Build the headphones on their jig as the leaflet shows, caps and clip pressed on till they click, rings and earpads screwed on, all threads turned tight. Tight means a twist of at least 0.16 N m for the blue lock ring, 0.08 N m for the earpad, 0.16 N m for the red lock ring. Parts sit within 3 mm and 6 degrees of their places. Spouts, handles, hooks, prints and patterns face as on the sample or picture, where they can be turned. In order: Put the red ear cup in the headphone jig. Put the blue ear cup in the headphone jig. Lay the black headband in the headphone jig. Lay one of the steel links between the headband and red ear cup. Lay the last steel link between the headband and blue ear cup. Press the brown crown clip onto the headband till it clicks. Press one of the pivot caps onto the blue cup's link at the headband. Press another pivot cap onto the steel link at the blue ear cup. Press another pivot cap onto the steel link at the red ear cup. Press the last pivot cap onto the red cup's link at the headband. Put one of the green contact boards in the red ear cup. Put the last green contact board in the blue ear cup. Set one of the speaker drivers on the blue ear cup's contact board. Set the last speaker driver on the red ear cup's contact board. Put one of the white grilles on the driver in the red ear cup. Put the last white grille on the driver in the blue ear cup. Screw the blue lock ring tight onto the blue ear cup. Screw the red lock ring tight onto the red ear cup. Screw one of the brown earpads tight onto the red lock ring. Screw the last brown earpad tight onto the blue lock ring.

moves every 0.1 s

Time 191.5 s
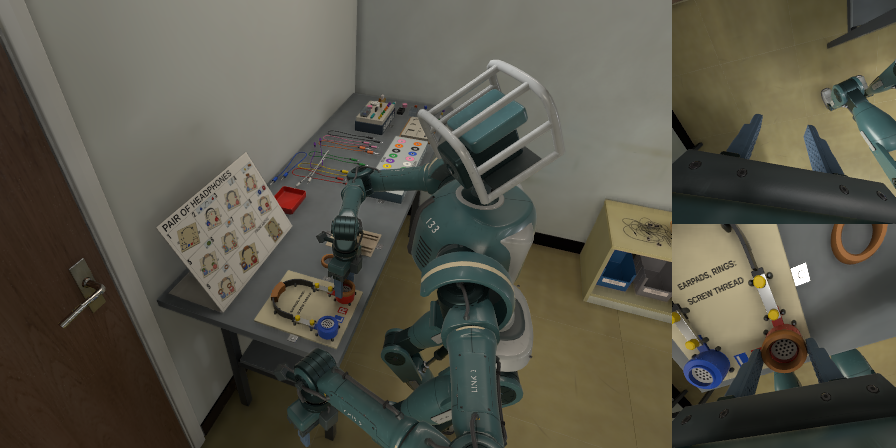C538 R506727461500600500548500588058e520684534 L491724357500600500573500569057e548656310

hold
R501500501501497500500
R501500501501495500500
hold
R500500500500499500511
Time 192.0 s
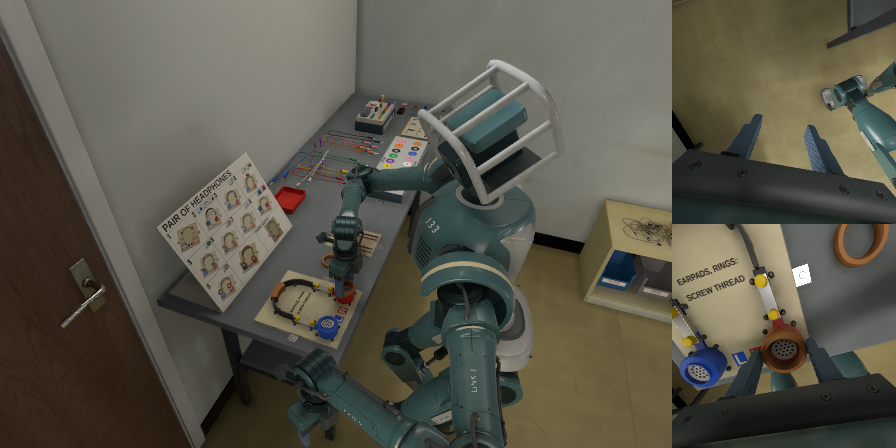C538 R506727461500600500544499590058e520684533 L491724357500600500573500569057e547656310

hold
hold
hold
R500498500
R500489501500499500500e496486502
R499480503500497500504e493473504
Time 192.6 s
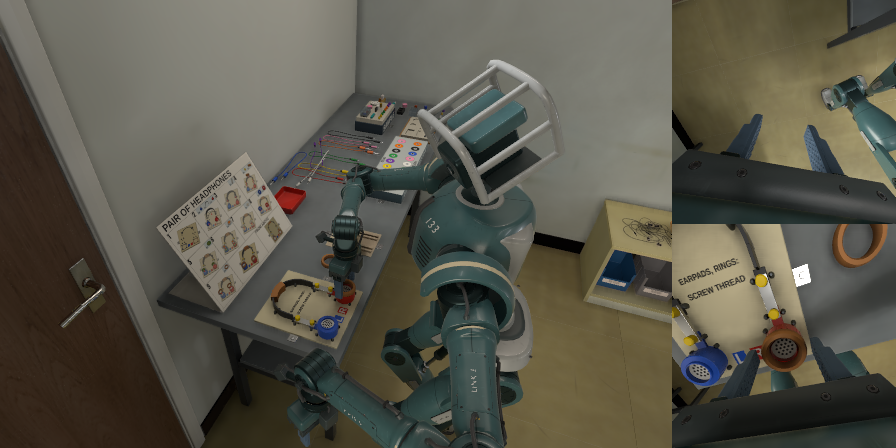C538 R506726461500600500544500590069e519682534 L491724357500600500573500569057e547656310

R496480513500490500500e499475512
R493486525500482500500e509484523
R489492540500474500500
R487497550500467500500
R485502555500463500500
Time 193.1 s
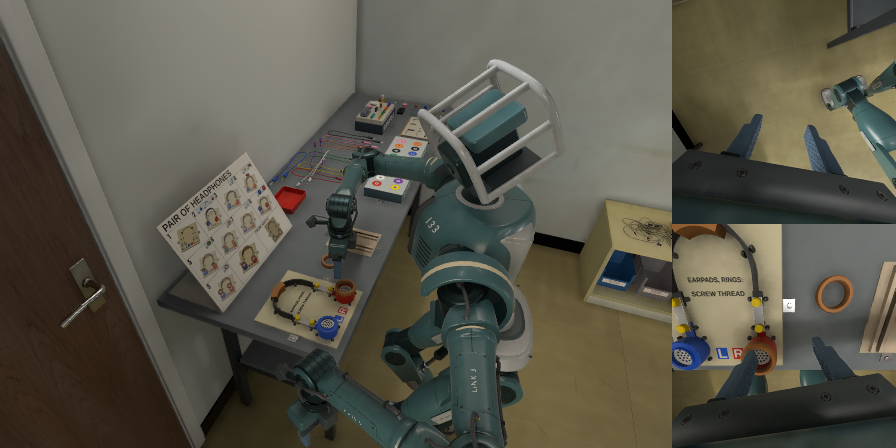C538 R501719476500600500509500600073e525673547 L491724357500600500573500569057e547656310

R485506555500462500500
R487516547500465501500
R489525536500468501500
R493528522501474500500
R497525511501481500500
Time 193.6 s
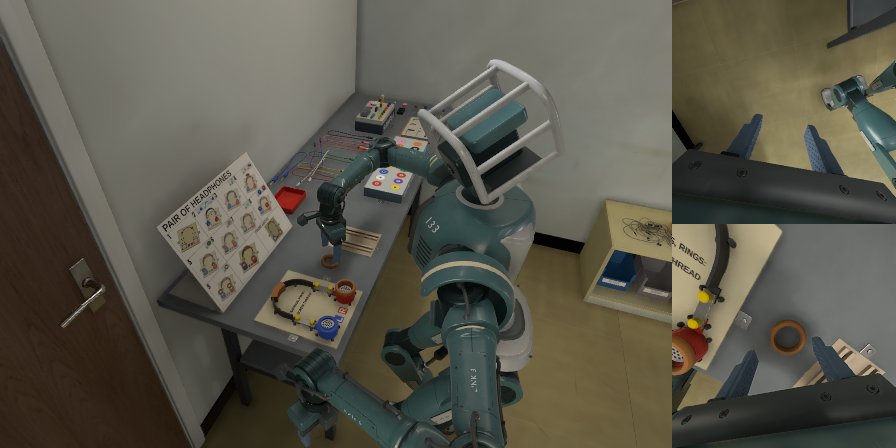C538 R495728498500600500452500588073e538673559 L491724357500600500573500569057e548656310

R499515504500489501500
R500506501
hold
hold
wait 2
R500499499
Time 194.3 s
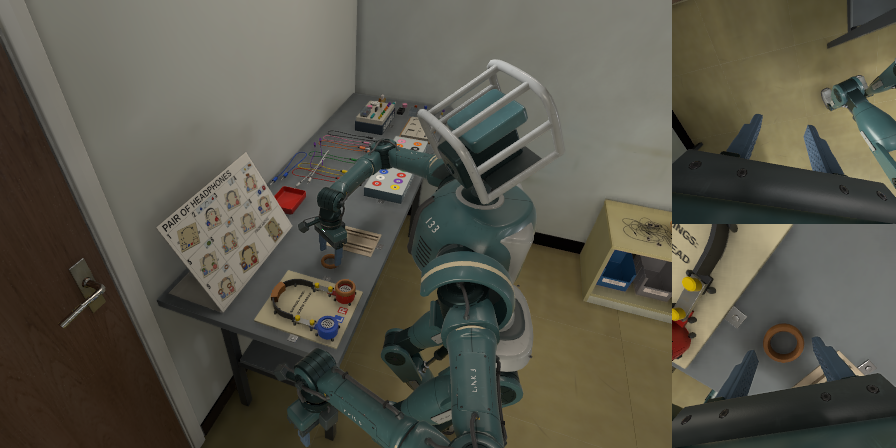C538 R495732499500600500444500583073e539674560 L491724357500600500573500569057e547656310

hold
hold
hold
R499503500
R499505500
R500508500
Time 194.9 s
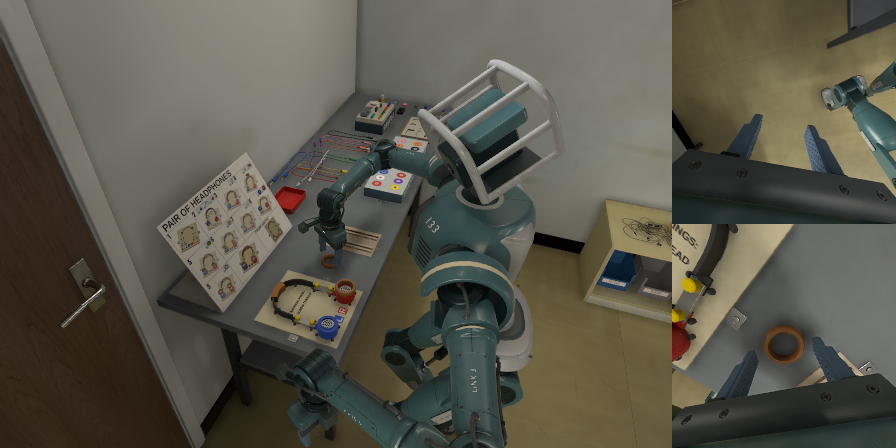C538 R495733499500600500444500583073e539675560 L491724357500600500573500569057e547656310

R500509500
R500510500
R500510500500500500480
hold
R500502500
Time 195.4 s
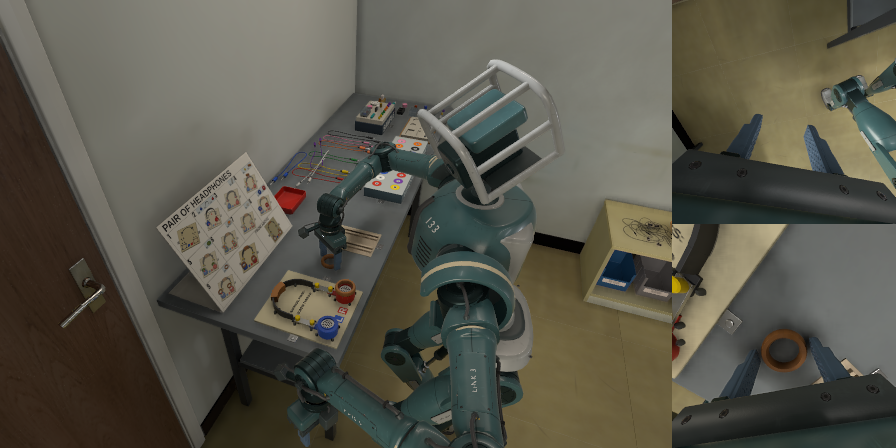C538 R495737499500600500444500583062e539677559 L491724357500600500573500569057e547656310

R500500500
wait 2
R500499500500499500493
R500491500500496500504
R500481499500492500500
R500471493501483500500
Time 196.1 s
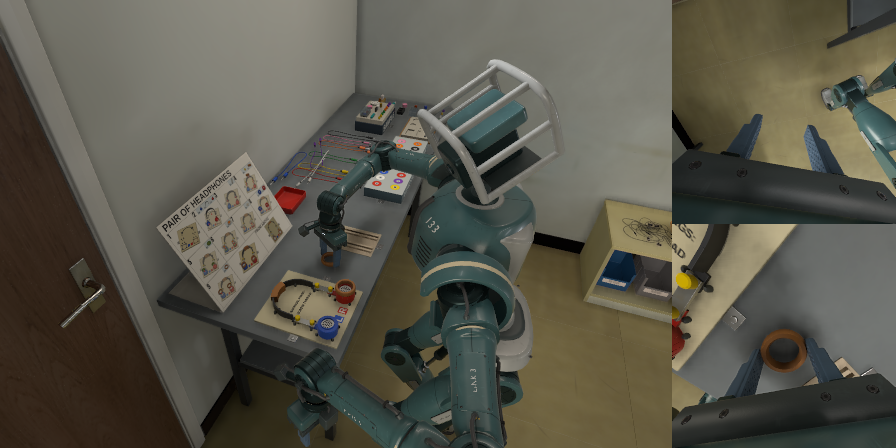C538 R495734498500600499439500579058e539675559 L491724357500600500573500569057e547656310

R500466486501474500500
R499466470500464500500
R500472456500457499500
R499482445501453499500e461489463
R499491439500452500500
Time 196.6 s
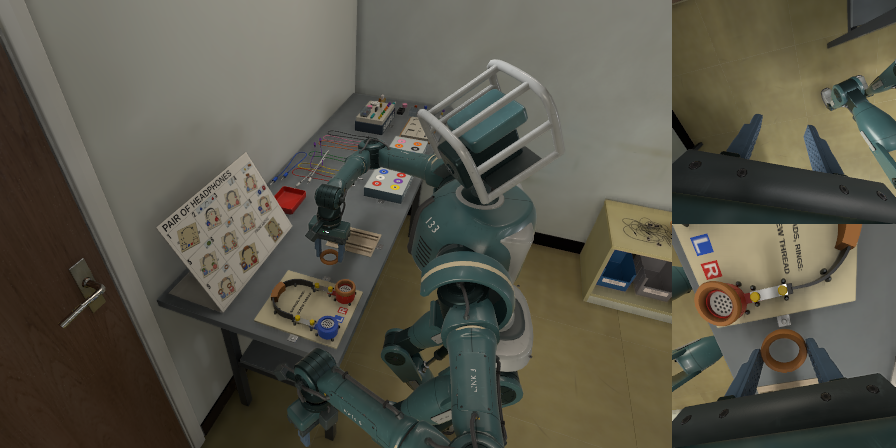C538 R495719481500600500403500526058e526669549 L491724357500600500573500569057e547656310

R499497437500452500500
R499499438499452500500
R499500438499452500500
R499501438499453500500
R499503442500456501500
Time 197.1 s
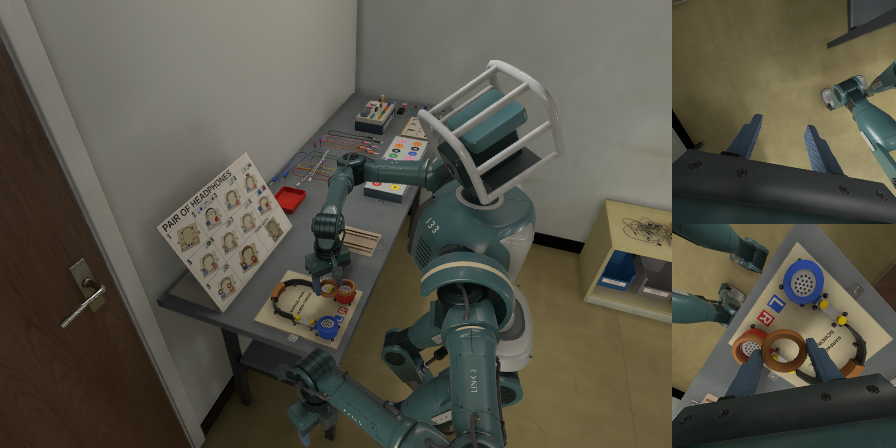C538 R494718449501600500418501443058e510667521 L491724357500600500573500569057e547656310

R499506450499461501500
R499510463499469500500
R499512475499476500500
R500509487500487500500
R500504496500495500500
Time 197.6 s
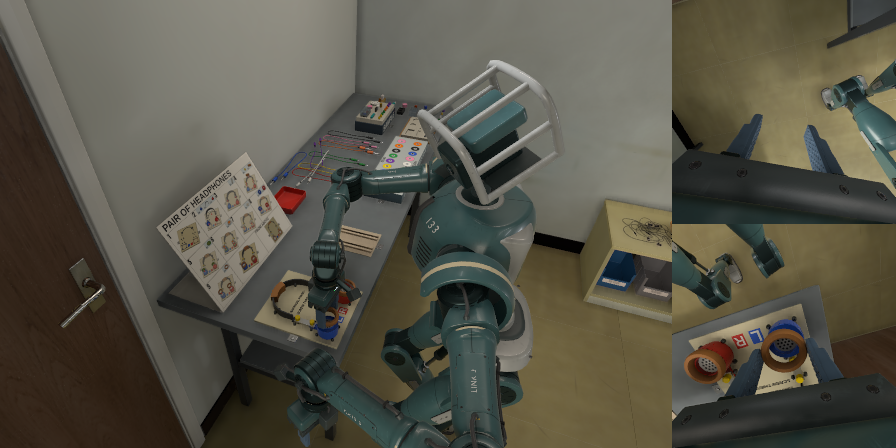C538 R494723431501600500456501410058e507668504 L491724357500600500573500569057e547656310

hold
hold
hold
hold
R500502499
R500505499
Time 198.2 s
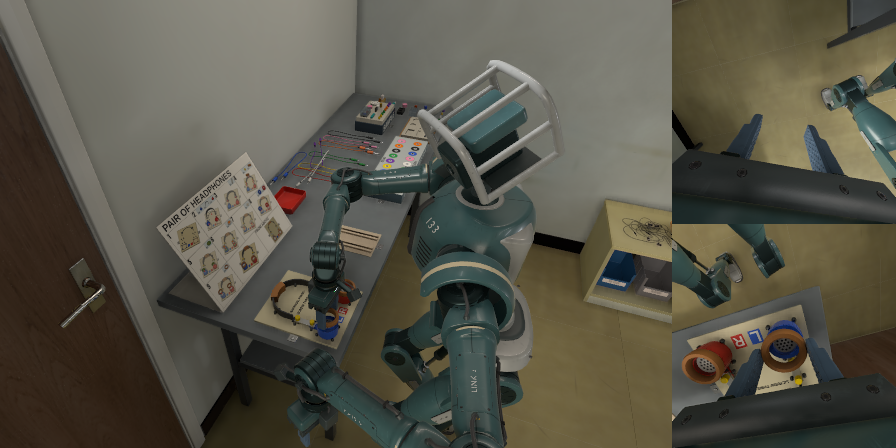C538 R494723431501600500457501410058e507668504 L491724357500600500573500569057e548656310

R500507499
R500508499
R500508500
R500507500
R499504500
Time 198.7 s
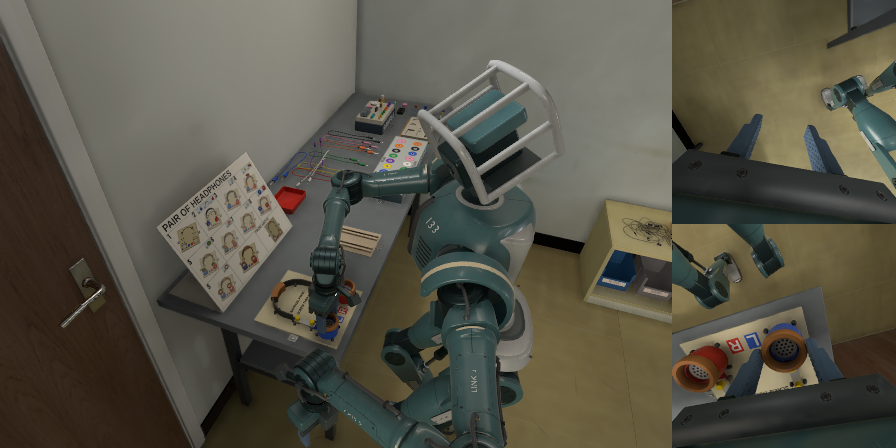C538 R494727430501600500457501410058e507670504 L491724357500600500573500569057e548656310

R500502500
hold
hold
R500502500500524500500
R500502500500547500500
R499502500500558500500
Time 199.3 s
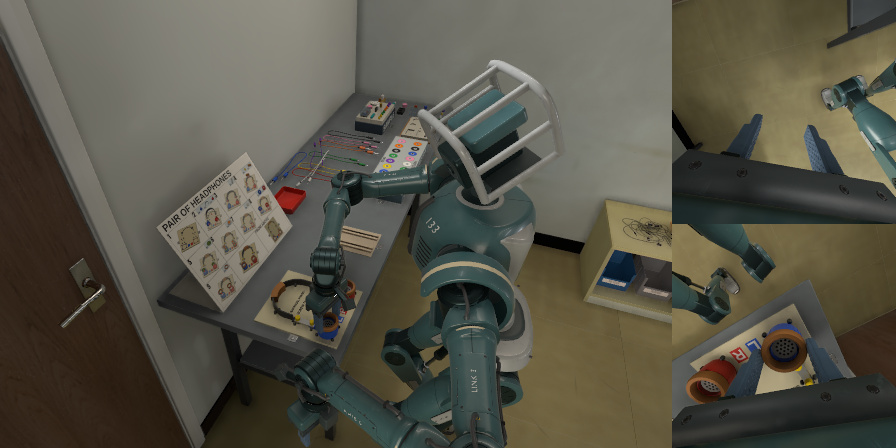C538 R494727430501600500431501428058e507671504 L491724357500600500573500569057e548656310

R499502500500559500500
R499502500501560500500
R500502500501560500500e502510498
R500502500500559500500
R500502500500559500500
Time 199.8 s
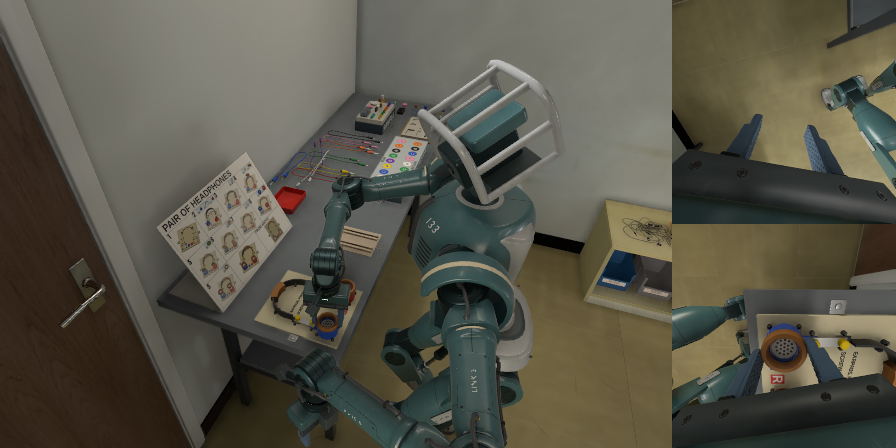C538 R494727430500600500403500525058e508674503 L491724357500600500573500569057e547656310

R500502500500560500500
R499502500500560499500
R499501500500559499500e503512498
R500501501500560500500
R500501501500560500500
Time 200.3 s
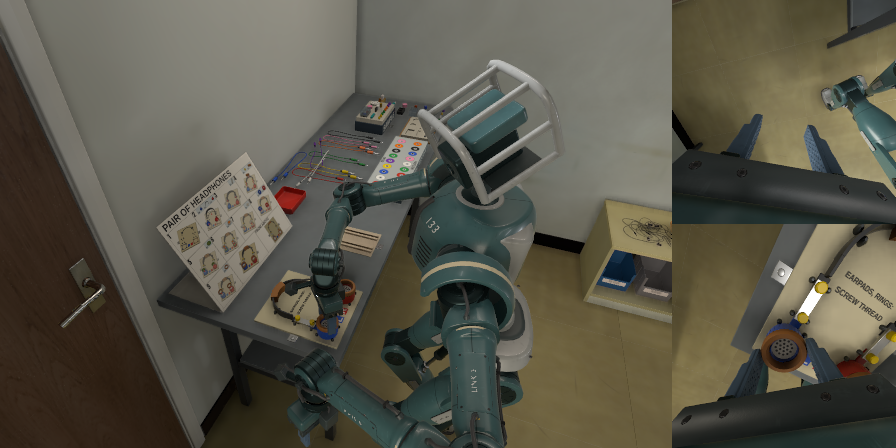C538 R494727430501600500474500597058e509680503 L491724357500600500573500569057e547656310

R500501501500558500500
R500501501501547500500
R500501501501533500500
R500501500500518500500
R500501500500507500500
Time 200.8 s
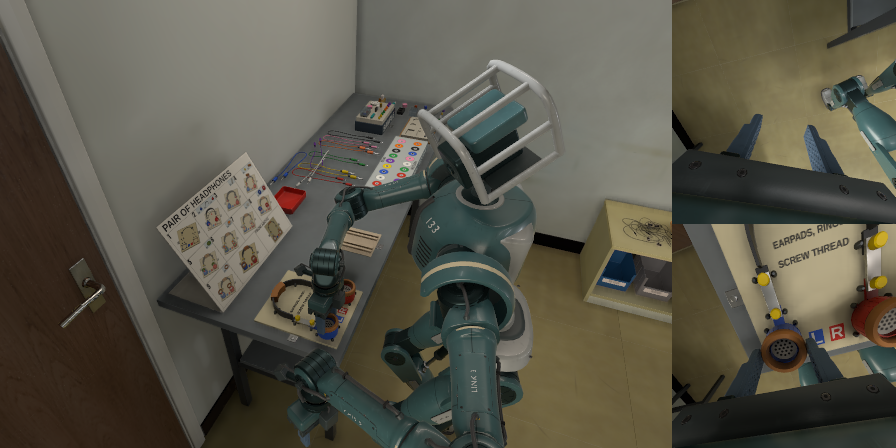C538 R494727430500600500544500590058e511683502 L491724357500600500573500569057e548656310

hold
hold
R500500501500498500500
R501500501500495500500
hold
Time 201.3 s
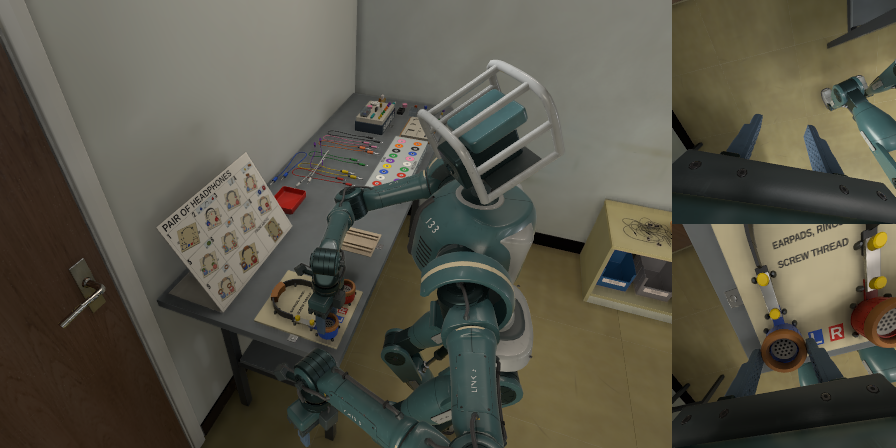C538 R494727431500600500542500591058e511683503 L491724357500600500573500569057e547656310

R500500500500498500511
hold
hold
hold
R500498500
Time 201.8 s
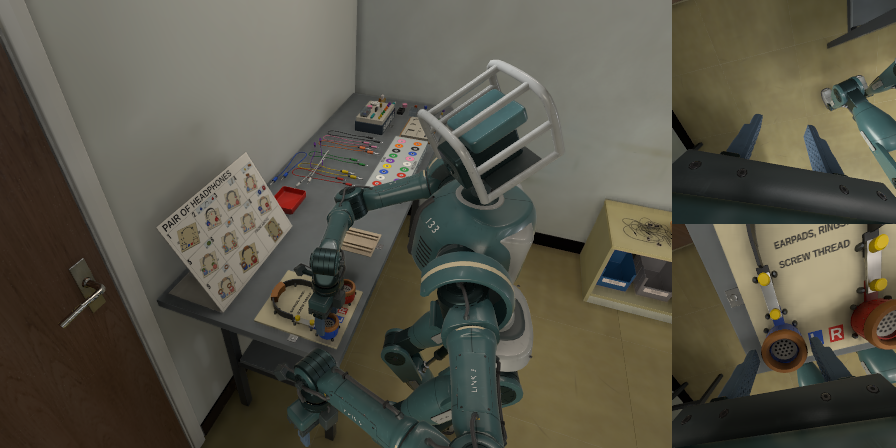C538 R494727431500600500541500591069e511683503 L491724357500600500573500569057e547656310

R500491500e497491500
R501481500500500500540e494481501
R500472500500500500540e492469502
R500466500500500500537e492465500
R500466500e494465502
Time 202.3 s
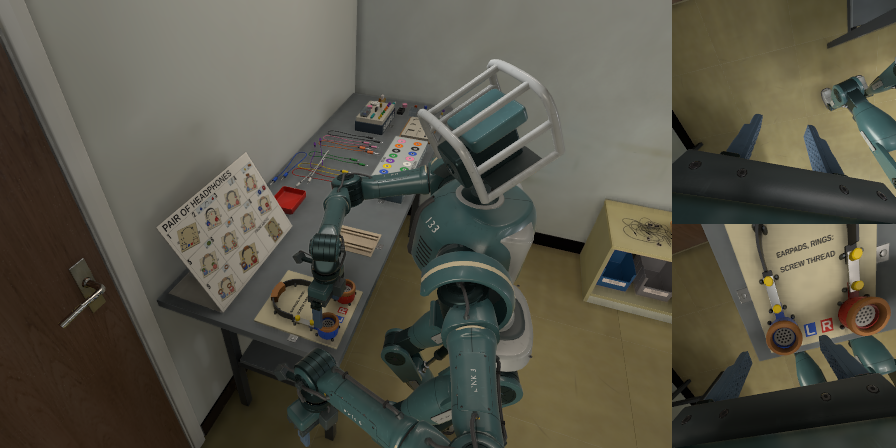C538 R494715431500600500541500591095e508672503 L491724357500600500573500569057e547656310

R501469500e496471501
R501475501e498479501
R500481500e499483501
R500490500e499487499
hold
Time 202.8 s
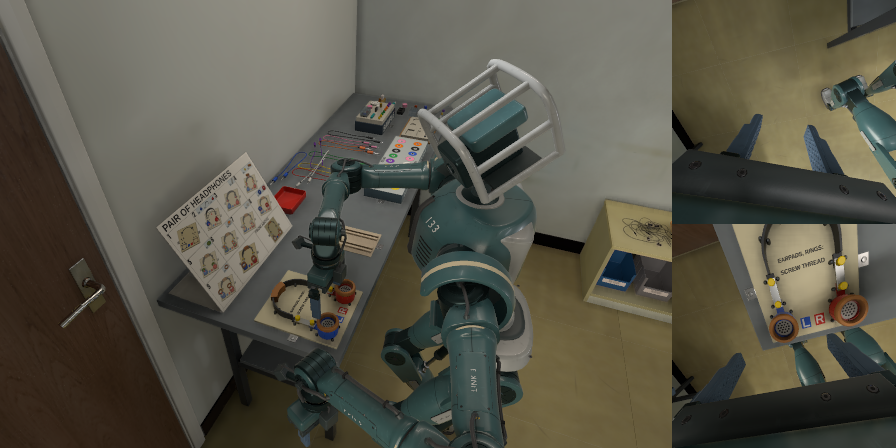C538 R494705431500600500541500591110e506660503 L491724357500600500573500569057e547656310

R500500500
hold
hold
hold
hold
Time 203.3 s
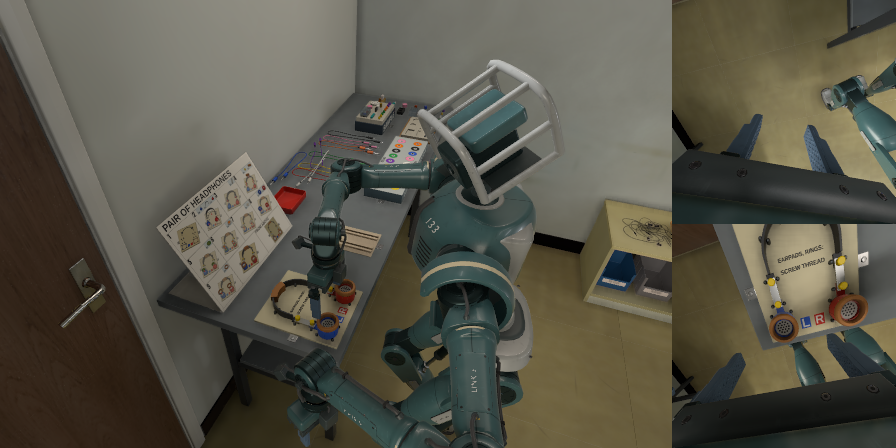C538 R494705431500600500541500591110e506660503 L491724357500600500573500569057e547656310

hold
hold
hold
hold
hold
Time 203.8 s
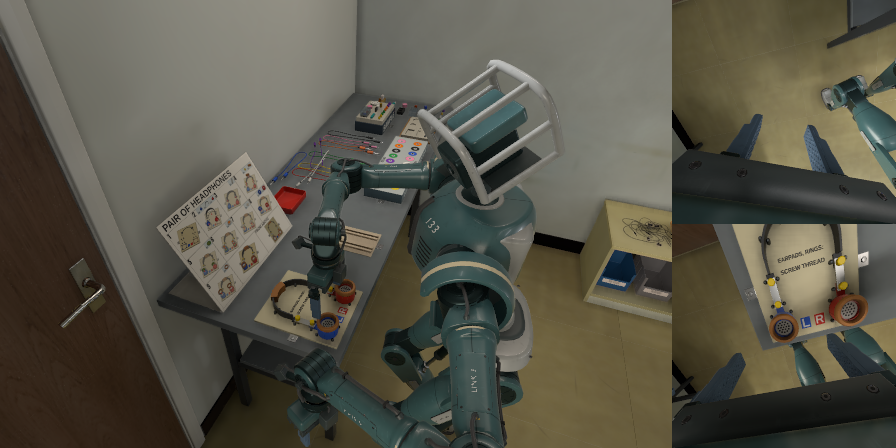C538 R494705431500600500541500591110e506660503 L491724357500600500573500569057e548656310

done
